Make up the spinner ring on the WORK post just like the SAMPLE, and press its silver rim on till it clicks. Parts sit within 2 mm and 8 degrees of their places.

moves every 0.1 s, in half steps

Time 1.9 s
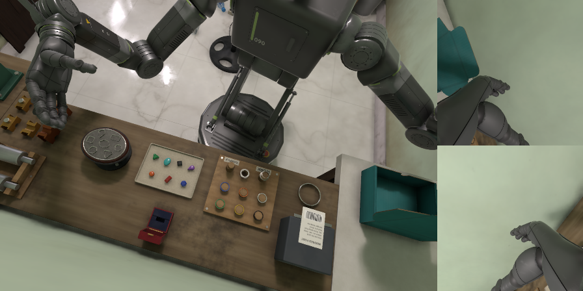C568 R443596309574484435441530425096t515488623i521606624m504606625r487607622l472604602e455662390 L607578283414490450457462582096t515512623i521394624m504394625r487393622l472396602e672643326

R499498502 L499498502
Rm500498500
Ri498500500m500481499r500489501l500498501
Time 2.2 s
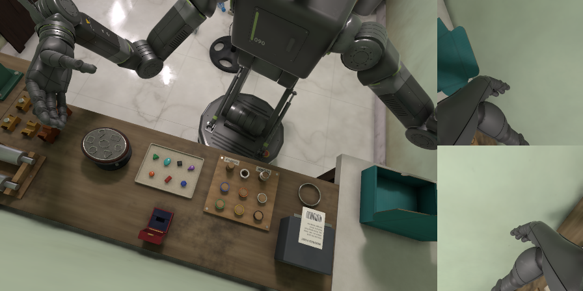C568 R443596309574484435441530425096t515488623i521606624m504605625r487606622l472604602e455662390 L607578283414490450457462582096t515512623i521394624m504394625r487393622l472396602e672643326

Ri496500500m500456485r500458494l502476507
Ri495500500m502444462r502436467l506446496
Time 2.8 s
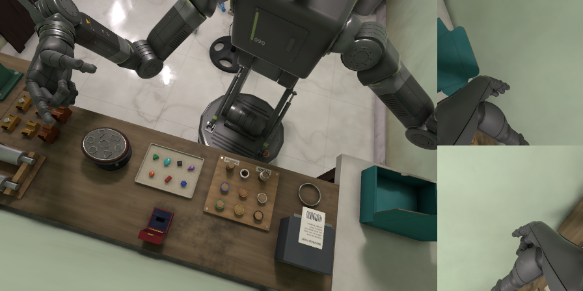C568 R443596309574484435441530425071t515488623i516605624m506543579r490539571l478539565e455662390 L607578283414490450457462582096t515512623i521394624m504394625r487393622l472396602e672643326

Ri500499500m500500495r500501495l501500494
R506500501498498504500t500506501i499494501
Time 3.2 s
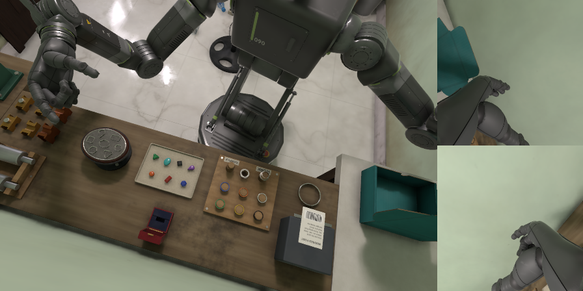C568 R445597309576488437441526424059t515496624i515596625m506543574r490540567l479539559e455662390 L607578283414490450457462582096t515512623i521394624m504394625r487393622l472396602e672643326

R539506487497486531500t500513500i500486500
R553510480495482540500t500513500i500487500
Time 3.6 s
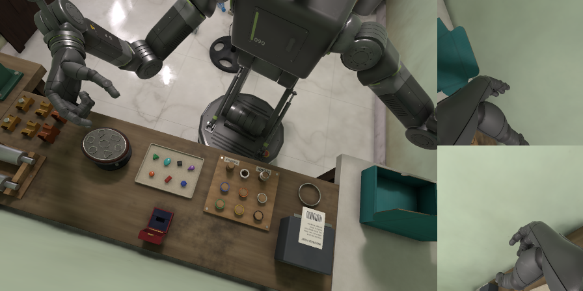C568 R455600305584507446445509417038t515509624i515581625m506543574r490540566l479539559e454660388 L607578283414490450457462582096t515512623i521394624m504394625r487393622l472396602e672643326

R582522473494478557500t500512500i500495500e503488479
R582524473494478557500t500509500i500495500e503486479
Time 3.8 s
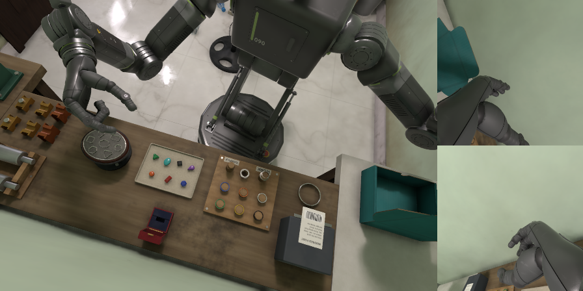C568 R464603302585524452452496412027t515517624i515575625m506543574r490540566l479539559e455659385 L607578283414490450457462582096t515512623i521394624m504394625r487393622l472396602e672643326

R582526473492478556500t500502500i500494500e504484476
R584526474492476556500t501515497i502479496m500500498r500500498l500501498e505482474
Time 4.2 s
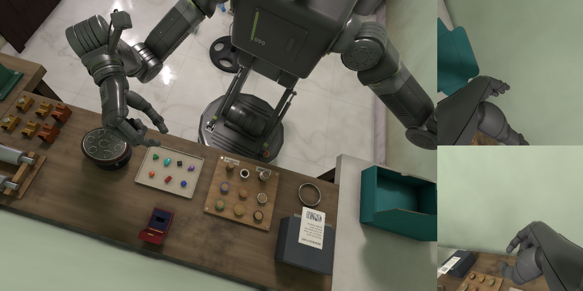C568 R482610296575555464473476407010t516528623i516562624m506543573r490540565l479539558e456655380 L607578283414490450457462582096t515512623i521394624m504394625r487393622l472396602e672643326

R584532474492478556500t499494501i499510502m500500501r500500501l500500501e510478469
R581534475493478554500e513478466
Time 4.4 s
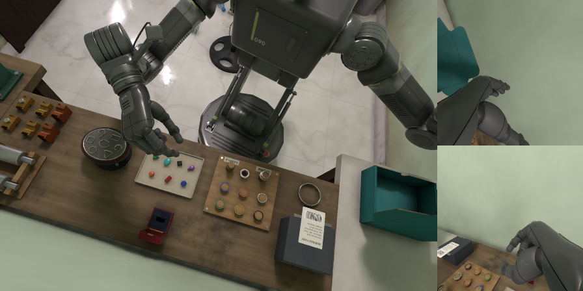C568 R492616293562572469490469406013t515527624i516567625m506543573r490540566l479539559e457653377 L607578283414490450457462582096t515512623i521394624m504394625r487393622l472396602e672643326

R583534476493478554500e515476463
R583538476493478554500e517476462
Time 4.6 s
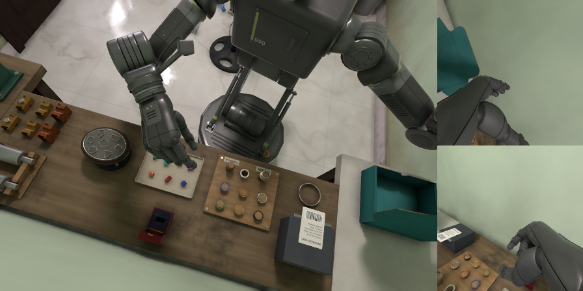C568 R501620290549583472504466406020t515522624i515571626m506543574r490540566l478539559e458651373 L607578283414490450457462582096t515512623i521394624m504394625r487393622l472396602e672643326

R581540477492478556500e522476462
R580542479492478556500e521470463
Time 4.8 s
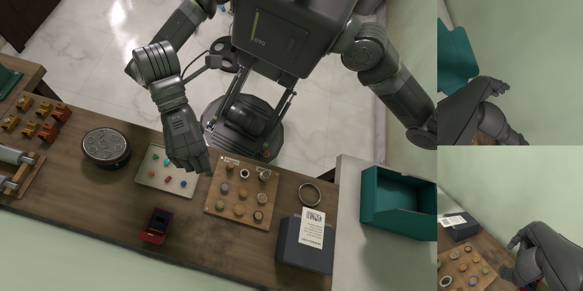C568 R509625287533591474519466408021t515522624i515572626m506543574r490540566l478539559e460648369 L607578283414490450457462582096t515512623i521394624m504394625r487393622l472396602e672643326

R580546479493476554500e510458467
R577550480493478554500e501444470
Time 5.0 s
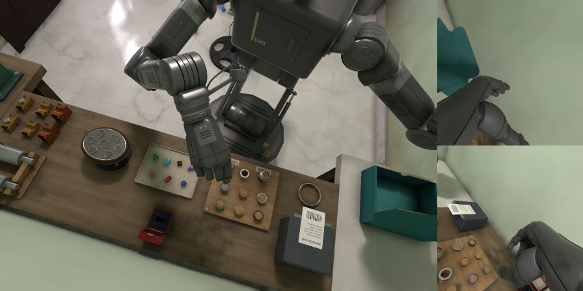C568 R517631285517595474534470411021t515522624i515572626m506543574r490540566l478539559e462644365 L608578283414490450457462582096t515512623i521394624m504394625r487393622l472396602e672643326

R574554481492478556500e499432469
R569558483492478556500e504422467
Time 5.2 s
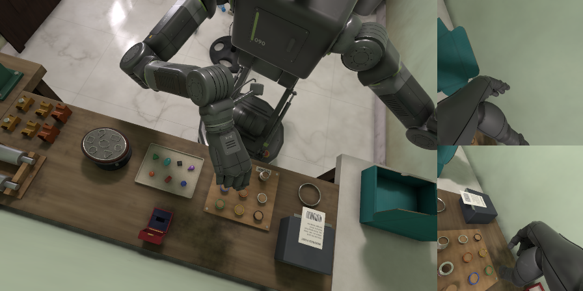C568 R524637282498596472546476415021t515522624i515572626m506543574r490540566l478539559e461637362 L607578283414490450457462582096t515512623i521394624m504394625r487393622l472396602e672643326

R561558486493478554500e510418467
R548556491493478550500e516422470
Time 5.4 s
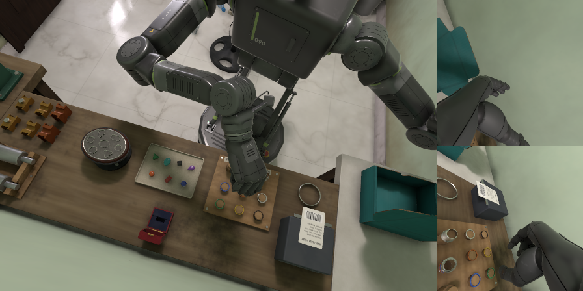C568 R529643280482593469557485419021t515522624i515572626m506543574r490540566l478539559e462628358 L607578283414490450457462582096t515512623i521394624m504394625r487393622l472396602e672643326

R532552497494482541500e515430476
R518542499496486533500e515442482
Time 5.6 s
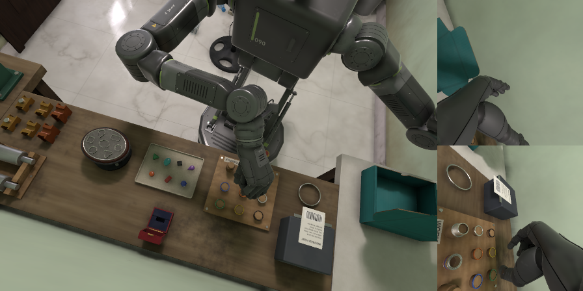C568 R532649280470589466564492423021t515522624i515572626m506543574r490540566l478539559e464621356 L607578283414490450457462582096t515512623i521394624m504394625r487393622l472396602e672643326

R508528501498490523500e512452488
R503514503498494514500e507468494
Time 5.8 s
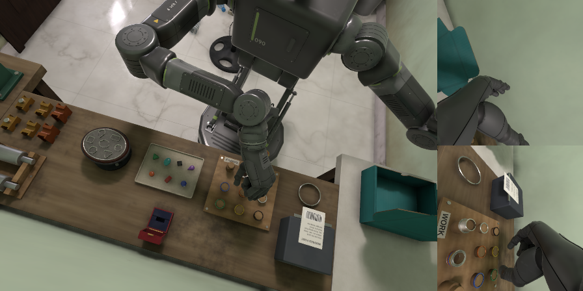C568 R532651280464587465566497425021t515522624i515572626m506543574r490540566l478539559e465616355 L607578283414490450457462582096t515512623i521394624m504394625r487393622l472396602e672643326

hold
hold
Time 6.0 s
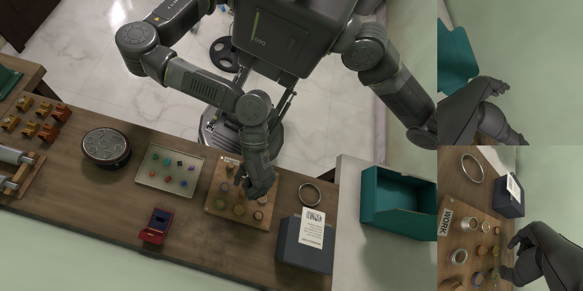C568 R532651280463586464567497426021t515522624i515572626m506543574r490540566l478539559e465614354 L607578283414490450457462582096t515512623i521394624m504394625r487393622l472396602e672643326

hold
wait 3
R500496504
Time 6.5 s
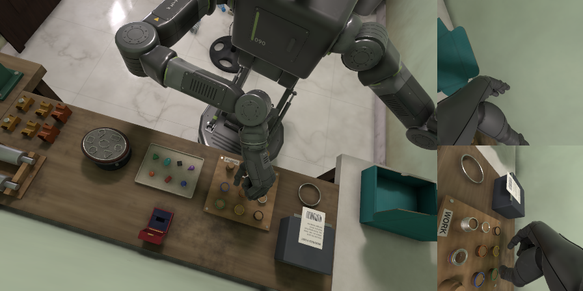C568 R532651280463586464567497426021t515522624i515572626m506543574r490540566l478539559e465614354 L607578283414490450457462582096t515512623i521394624m504394625r487393622l472396602e672643326

hold
hold
hold
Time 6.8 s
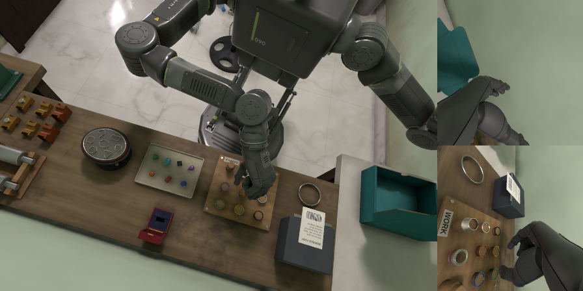C568 R532651280463586464567497426021t515522624i515572626m506543574r490540566l478539559e465614354 L607578283414490450457462582096t515512623i521394624m504394625r487393622l472396602e672643326

R505506504e503496497
R509518509e506492496
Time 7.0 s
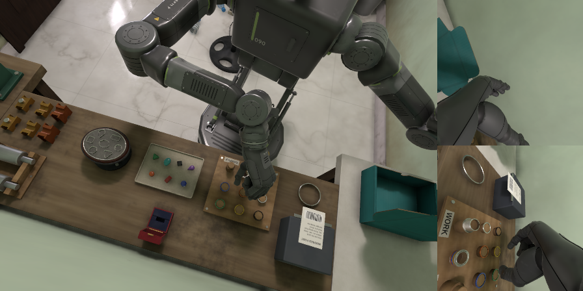C568 R533652280464586464567497426021t515522624i515572626m506543574r490540566l478539559e465614354 L607578283414490450457462582096t515512623i521394624m504394625r487393622l472396602e672643326

R511534509e506496496
R509546509e506510496
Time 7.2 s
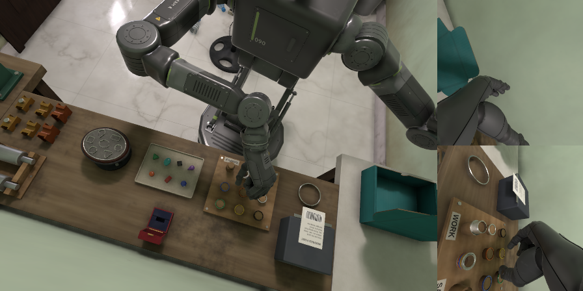C568 R534657281463586464567497426021t515522624i515572626m506543574r490540566l478539559e466613354 L608578283414490450457462582096t515512623i521394624m504394625r487393622l472396602e672643326

R508550506500498500500
R505544504
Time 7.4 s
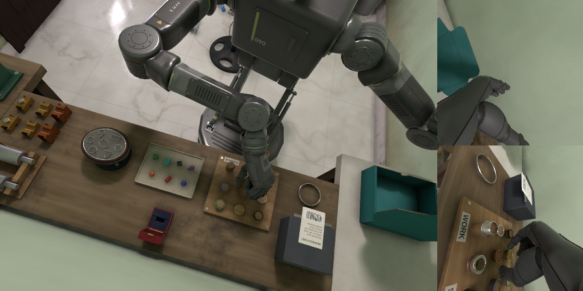C568 R535662281464586464567498426021t515522624i515572626m506543574r490540566l478539559e466615354 L607578283414490450457462582096t515512623i521394624m504394625r487393622l472396602e672643326

R501530503
R498516504501500498500
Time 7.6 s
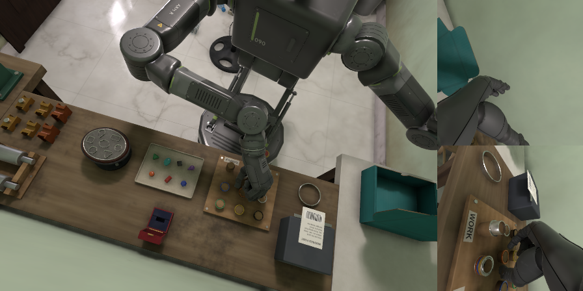C568 R535665281464586464567497426021t515522624i515572626m506543574r490540566l478539559e467617354 L607578283414490450457462582096t515512623i521394624m504394625r487393622l472396602e672643326

hold
R499500502
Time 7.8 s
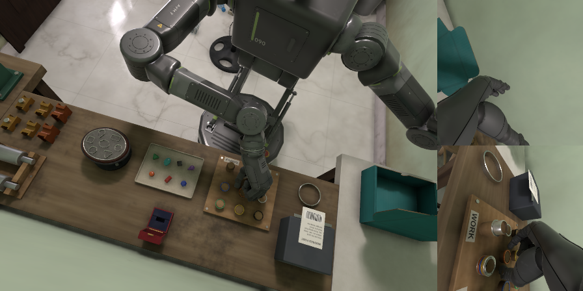C568 R535666282464586464567497426021t515522624i515572626m506543574r490540566l478539559e466618354 L607578283414490450457462582096t515512623i521394624m504394625r487393622l472396602e672643326

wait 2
Rt501503500i500497500
Rt501505500i500494500
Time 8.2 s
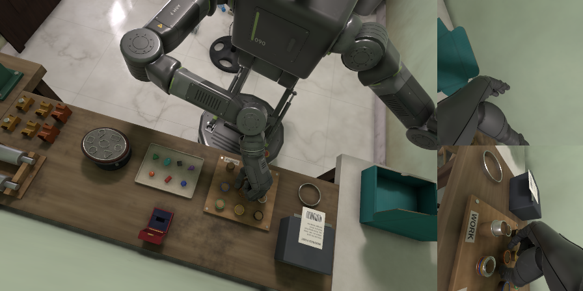C568 R535666281464586464567497426020t515522624i515571626m506543574r490540566l478539559e467618354 L607578283414490450457462582096t515512623i521394624m504394625r487393622l472396602e672643326

Rt500505500
Rt500504500i500495499
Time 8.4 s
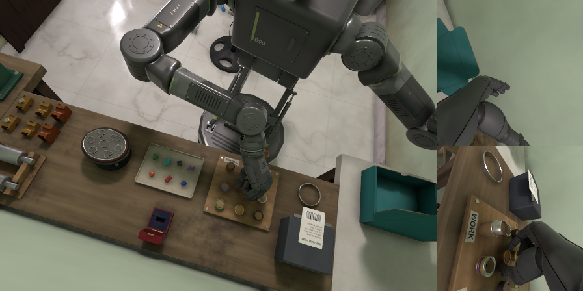C568 R535666281464586464567497426014t515526624i515567626m506543574r490540566l478539559e467618354 L607578283414490450457462582096t515512623i521394624m504394625r487393622l472396602e672643326

Rt500501500i500499499
Rt500503499i500495499m500500499r500500498l500500499
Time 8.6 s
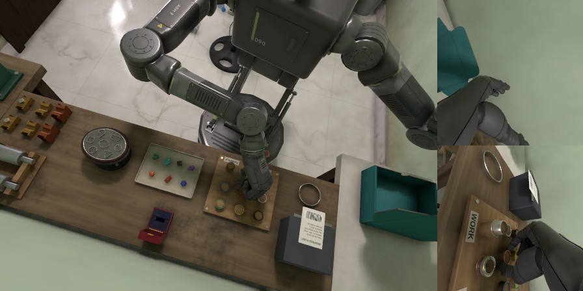C568 R535666281464586464567497426013t515527624i516566625m506543574r490540566l478539559e467618354 L607578283414490450457462582096t515512623i521394624m504394625r487393622l472396602e672643326

Rm500500497r500500497l500500498
Rl501500497
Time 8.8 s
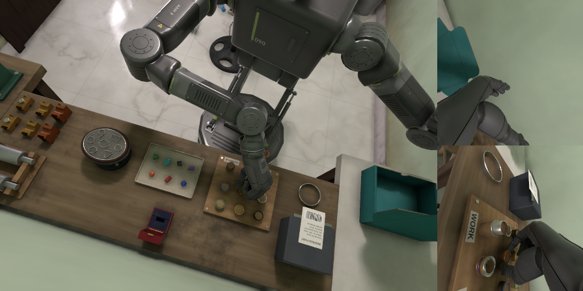C568 R535666281464586464567497426012t515527624i515565625m506543573r490540565l478539558e467618354 L607578283414490450457462582096t515512623i521394624m504394625r487393622l472396602e672643326

Rm500500497r500500497
Rm500500498l501501498
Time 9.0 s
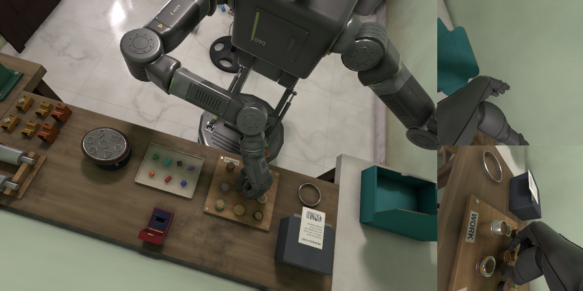C568 R535666281464586464567497426012t515527624i515565625m506543570r490540563l479539556e467618354 L607578283414490450457462582096t515512623i521394624m504394625r487393622l472396602e672643326

Rt500504499m500501498r500501498
hold
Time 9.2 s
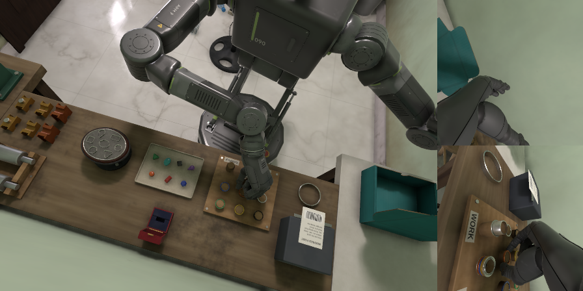C568 R535666281464586464567497426012t515527624i515565625m506544569r490540562l479540555e467618354 L607578283414490450457462582096t515512623i521394624m504394625r487393622l472396602e672643326

R498492504
R502484505
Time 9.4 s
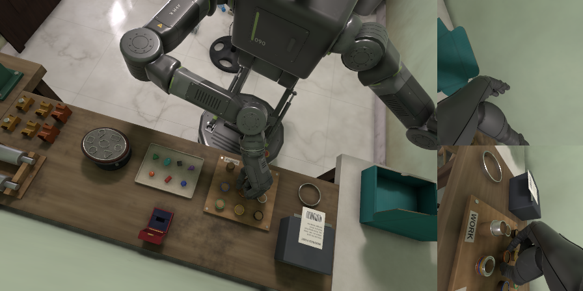C568 R535665282464586464567497426012t515527624i515565625m506544569r490541562l479540555e466618354 L607578283414490450457462582096t515512623i521394624m504394625r487393622l472396602e672643326

R508472510
R520460518
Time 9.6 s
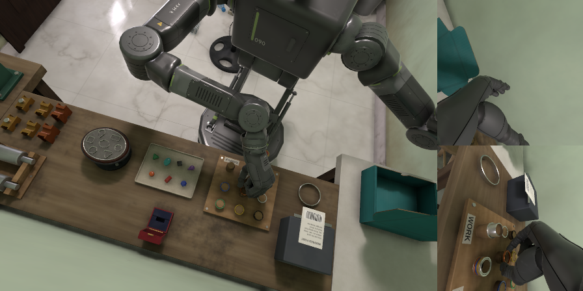C568 R536662283464586464567497426012t515527624i515565625m506544569r490541562l479540555e467616354 L607578283414490450457462582096t515512623i521394624m504394625r487393622l472396602e672643326

R541456532
R558460546
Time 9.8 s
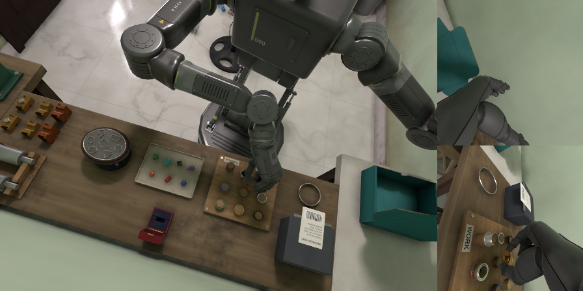C568 R541658286464586464567497426012t515527624i515565625m506544569r490541562l479540555e468614352 L607578283414490450457462582096t515512623i521394624m504394625r487393622l472396602e672643326

R558476546
R546492538
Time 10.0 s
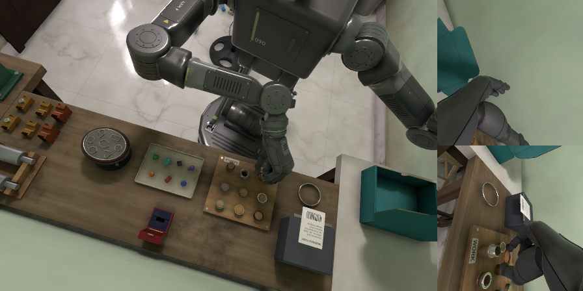C568 R548655291464586464567497426012t515527624i515565625m506544569r490541562l479540555e472612350 L608578283414490450457462582096t515512623i521394624m504394625r487393622l472396602e672643326

R527504523
R514508513
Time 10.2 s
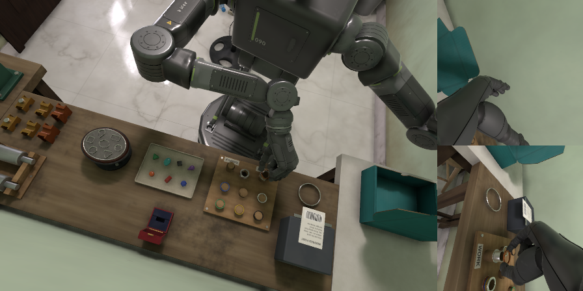C568 R550656293464586464567497426012t515527624i515565625m506544569r490541562l479540555e474612349 L608578283414490450457462582096t515512623i521394624m504394625r487393622l472396602e672643326

hold
hold
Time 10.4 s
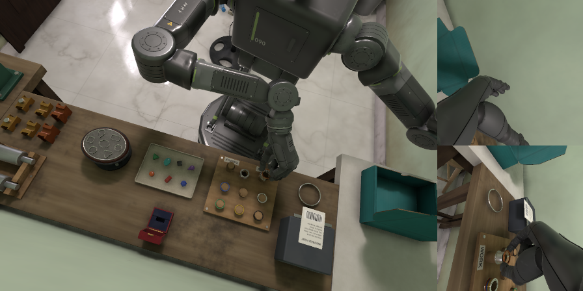C568 R551657293464586464567497426012t515527624i515565625m506544569r490541562l479540555e475612349 L607578283414490450457462582096t515512623i521394624m504394625r487393622l472396602e672643326

hold
hold
hold
R497498501
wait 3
R498500504
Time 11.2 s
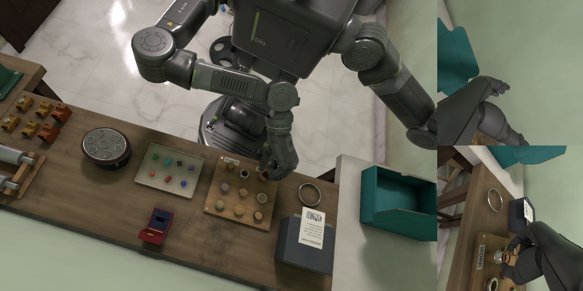C568 R550657293464586464567497426012t515527624i515565625m506544569r490541562l479540555e475612349 L607578283414490450457462582096t515512623i521394624m504394625r487393622l472396602e672643326

R498504504
R498506504
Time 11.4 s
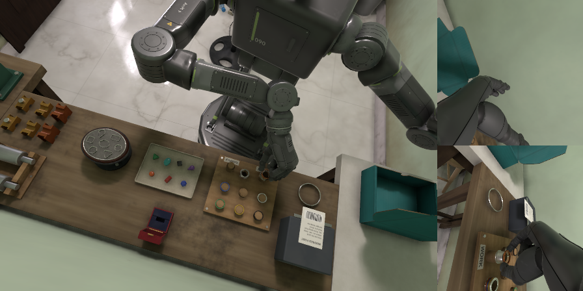C568 R550657293464586464567497426012t515527624i515565625m506544569r490541562l479540555e474612349 L607578283414490450457462582096t515512623i521394624m504394625r487393622l472396602e672643326

R499506502
R499504502
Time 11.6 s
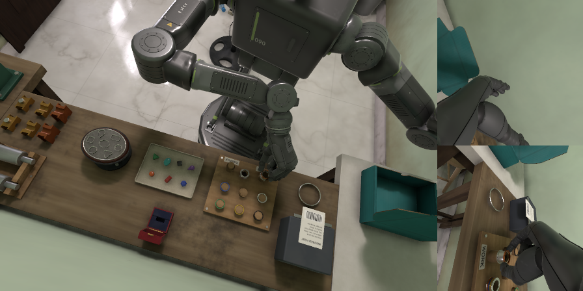C568 R550658293464586464567497426012t515527624i515565625m506544569r490541562l479540555e474613349 L607578283414490450457462582096t515512623i521394624m504394625r487393622l472396602e672643326

hold
hold
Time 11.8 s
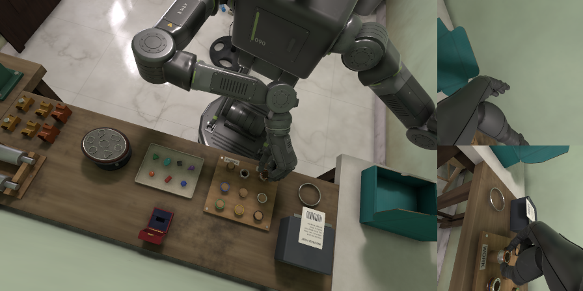C568 R550659293464586464567497426012t515527624i515565625m506544569r490541562l479540555e474613349 L607578283414490450457462582096t515512623i521394624m504394625r487393622l472396602e672643326

hold
R499502502
R499506502
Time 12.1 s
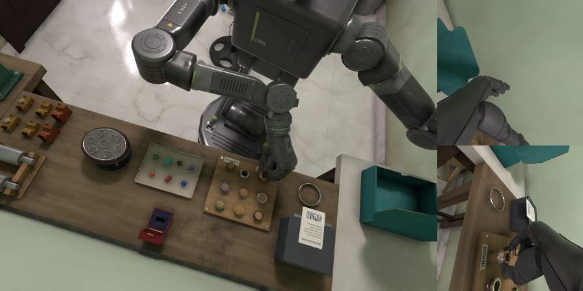C568 R550659293464586464567497426012t515527624i515565625m506544569r490541562l479540555e474613349 L607578283414490450457462582096t515512623i521394624m504394625r487393622l472396602e672643326

R499510502
R498510504e503514499
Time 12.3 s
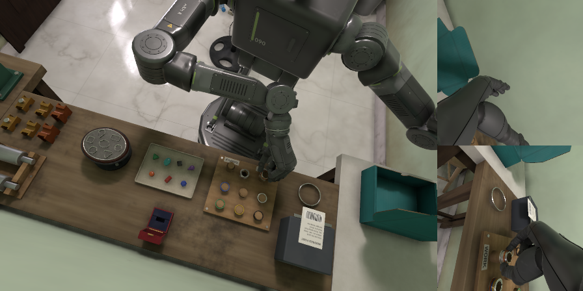C568 R550660293464586464567497426012t515527624i515565625m506544569r490541562l479540555e475614349 L607578283414490450457462582096t515512623i521394624m504394625r487393622l472396602e672643326

R498506504
hold
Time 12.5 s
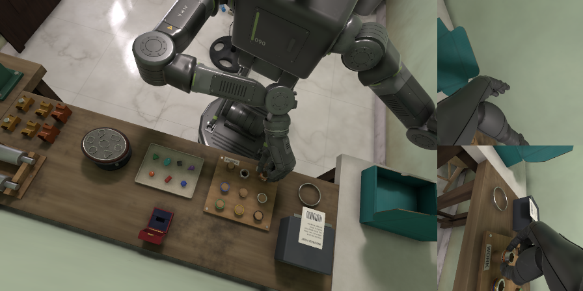C568 R550661293464586464567497426012t515527624i515565625m506544569r490541562l479540555e474615349 L607578283414490450457462582096t515512623i521394624m504394625r487393622l472396602e672643326

hold
Rt500501500i500498500
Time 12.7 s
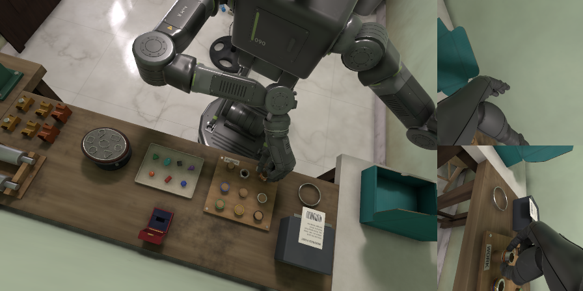C568 R550661293464586464567497426012t515527624i515565625m506544569r490541562l479540555e474615349 L607578283414490450457462582096t515512623i521394624m504394625r487393622l472396602e672643326

Rt501500500i500499500
Rt500499500i500501500
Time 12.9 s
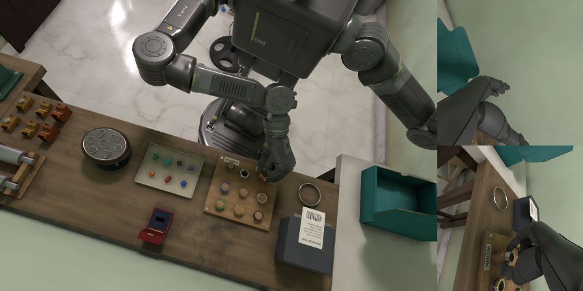C568 R550661293464586464567497426013t515527624i515565626m506544569r490541562l479540555e474615349 L607578283414490450457462582096t515512623i521394624m504394625r487393622l472396602e672643326

Rt500498500i500502500
Rt500498500i500503500
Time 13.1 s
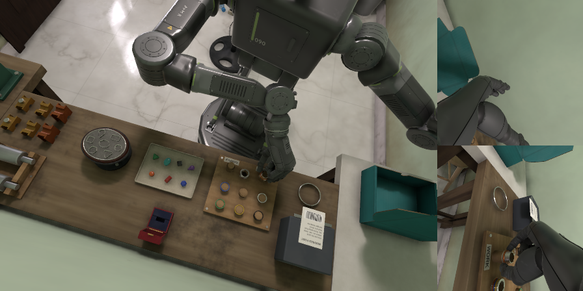C568 R550661293464586464567497426014t515526624i515566626m506544569r490541562l479540555e474615349 L607578283414490450457462582096t515512623i521394624m504394625r487393622l472396602e672643326

Rt500497500i500503500
Ri500505500m500500502r500500502l500500501
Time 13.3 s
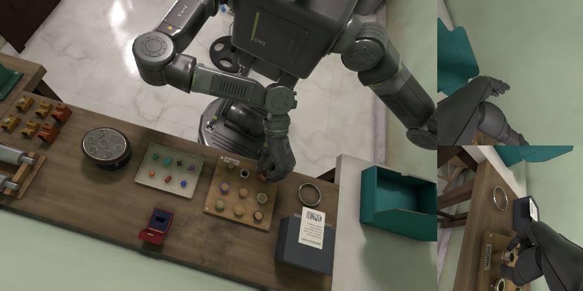C568 R550661293464586464567497426017t515524624i515568626m506544569r490541562l479540555e474615349 L607578283414490450457462582096t515512623i521394624m504394625r487393622l472396602e672643326

Rl500499502
Rm500500502r500500502l500499503
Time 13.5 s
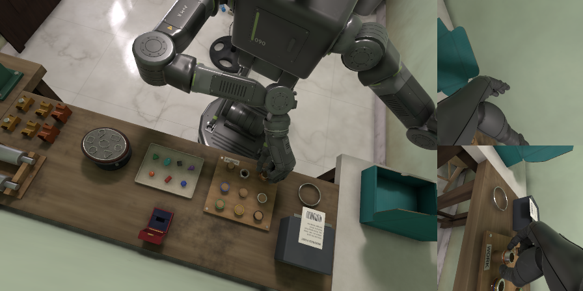C568 R550661293464586464567497426020t515523624i515571626m506544570r490540563l479540556e474615349 L607578283414490450457462582096t515512623i521394624m504394625r487393622l472396602e672643326

Rt500499501m500500502r500500502
R497494501m500500502r500500502l500500502
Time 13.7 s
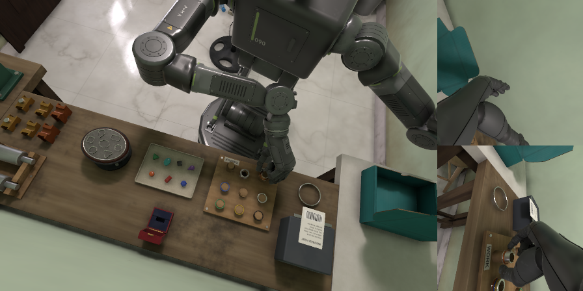C568 R550661293464586464567497426021t515522624i515572626m506544572r490540564l479539558e474615349 L607578283414490450457462582096t515512623i521394624m504394625r487393622l472396602e672643326

R497484501m500500502
R486474498m500500502r500500501l500500501
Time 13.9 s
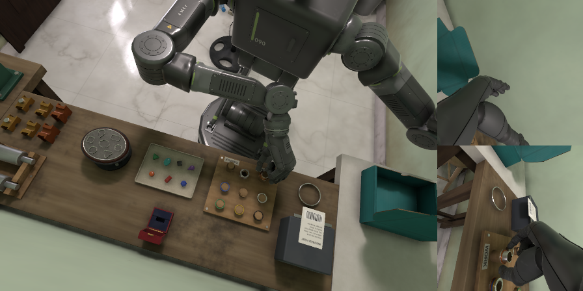C568 R550659293464586464567497426021t515522625i515572626m506544573r490540565l479540559e474615349 L607578283414490450457462582096t515512623i521394624m504394625r487393622l472396602e672643326

R470468493
R444472488
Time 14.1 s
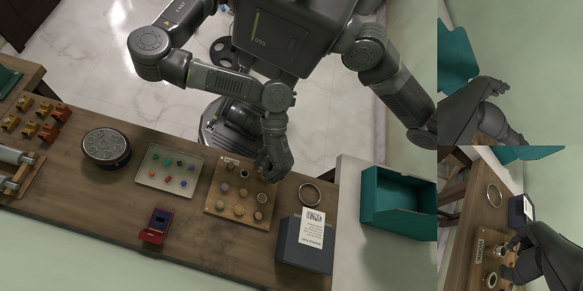C568 R546656292464586464567497426021t515522625i515572626m506544574r490540566l478539559e472613350 L608578283414490450457462582096t515512623i521394624m504394625r487393622l472396602e672643326

R419486481
R407508478
